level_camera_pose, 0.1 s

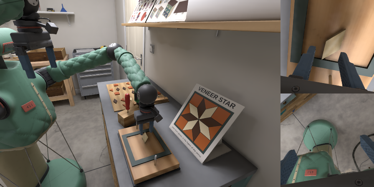R -344 143 469, 0 100 0, -2 0 -100, 110. L 30 478 522, 0 100 0, -94 0 -35, 41. Camera 553, 0 45 89, 100 0 0
R414536367500600500498500400110 L508619380500600500406500465041

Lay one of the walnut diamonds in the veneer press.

L516615388500600500406500465041
